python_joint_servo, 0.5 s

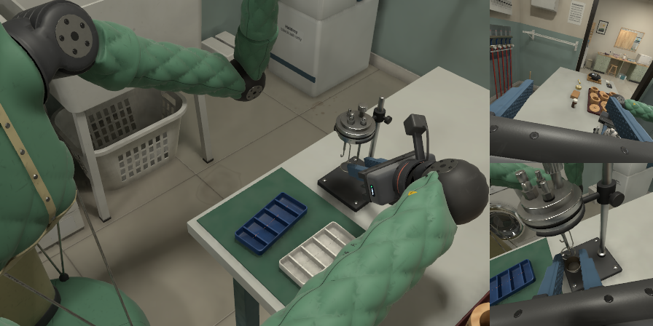R joints 84 4 -83 77 -41 78 -77, 663 322 85, -70 50 -51, 58 82 0, 24. L joints 24 50 43 133 -108 83 9, 539 571 392, 98 -20 -7, -20 -98 0, 110. Torso joints 489. Camera 805 -329 698, -36 63 -68, 88 48 -2
right.servo_j([1.459, 0.078, -1.445, 1.340, -0.710, 1.362, -1.350])
right.gripper.move(0.024)
left.servo_j([0.423, 0.869, 0.750, 2.318, -1.893, 1.444, 0.153])
left.gripper.move(0.110)
torso.move(0.489)

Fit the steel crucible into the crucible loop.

right.servo_j([1.399, 0.078, -1.397, 1.337, -0.642, 1.360, -1.363])
right.gripper.move(0.023)
